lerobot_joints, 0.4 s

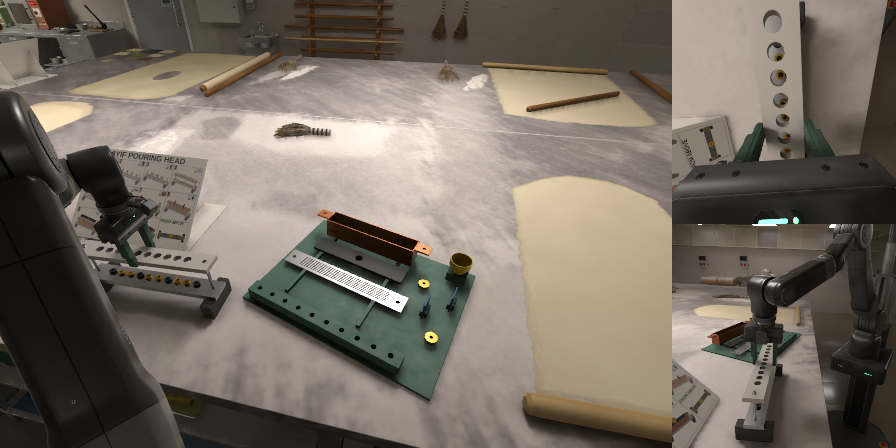R joints 12 45 65 -1 71 -43, 620 -187 146, -3 -1 -100, -52 86 1, 52. Torso joints 482. Base. Camera -109 -65 677, 53 -59 -61, -74 -67 0
{"j1.pos": 11.7, "j2.pos": 45.2, "j3.pos": 65.1, "j4.pos": -1.1, "j5.pos": 71.2, "j6.pos": -42.5, "grip.pos": 47, "t1.pos": 482.1, "forward.pos": 0.0, "left.pos": 0.0, "turn_left.pos": 0.0}

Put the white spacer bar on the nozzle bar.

{"j1.pos": 11.8, "j2.pos": 45.8, "j3.pos": 65.7, "j4.pos": -1.1, "j5.pos": 70.0, "j6.pos": -42.5, "grip.pos": 38, "t1.pos": 482.2, "forward.pos": 0.1, "left.pos": -0.1, "turn_left.pos": 0.0}
